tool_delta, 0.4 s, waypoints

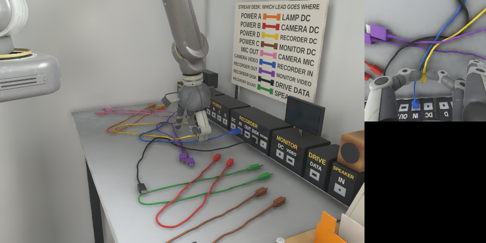R 49 382 927, 10 99 8, -33 -4 94, 7, tips 0 -19 156, 30 108 170, 0 11 160, -30 98 175. Base. Camera 1267, 0 34 94, 100 0 0

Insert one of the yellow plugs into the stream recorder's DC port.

R499494491500500500493t500509496i500500500m500483490r500500500 B500500500
